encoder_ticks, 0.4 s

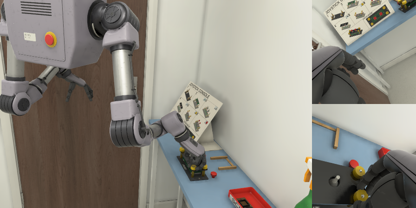R joints -27 18 102 -22 -73 95, 254 -466 863, 1 1 -100, 18 -98 0, 17, tips 15 31 124, 22 63 125, 5 63 125, -12 43 56, -28 40 51. L joints -17 -2 139 25 -94 -39, 320 190 1019, 0 0 -100, -70 72 0, 96, tips 15 12 123, 26 -105 124, 5 -106 125, -16 -106 122, -40 -102 103. Torso joints 615. Base. Camera -721 -684 1484, 87 37 -34, 41 -91 6
1737,2254,3211,1802,1212,3129,17,15,31,124,22,63,125,5,63,125,-12,43,56,-28,40,51,1850,2028,3632,2328,976,1608,96,15,12,123,26,-105,124,5,-106,125,-16,-106,122,-40,-102,103,615,0,0,2048

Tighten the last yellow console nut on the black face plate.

1846,2218,3152,1819,990,3333,2,17,51,117,21,52,122,5,52,121,-12,43,56,-27,39,51,1850,2030,3632,2330,976,1609,96,15,12,123,26,-105,124,5,-106,125,-16,-106,122,-40,-102,103,615,0,0,2048
